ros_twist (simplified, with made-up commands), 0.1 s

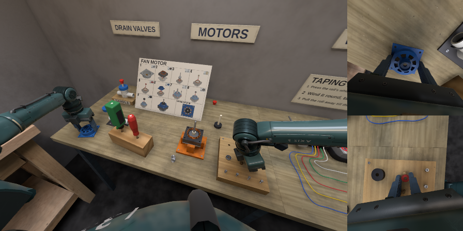R 404 -239 47, 6 -45 -89, -99 -13 0, 21. L 487 527 20, 0 0 -100, 21 -98 0, 68. Base. Head 10 41. Camera 112 14 511, 74 13 -66, 17 -99 0

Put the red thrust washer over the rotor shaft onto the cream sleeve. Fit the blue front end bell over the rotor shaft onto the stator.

right_twist: {linear: {x: 0.010, y: 0.001, z: 0.069}, angular: {x: -0.02, y: 0.08, z: 0.09}}
right_gripper: {position: 0.012}
left_twist: {linear: {x: 0.000, y: 0.000, z: 0.077}, angular: {x: 0.00, y: 0.00, z: -0.09}}
left_gripper: {position: 0.058}
cmd_vel: {linear: {x: 0.000, y: 0.000}, angular: {z: 0.00}}
head: {pan: 0.00, tilt: 0.00}
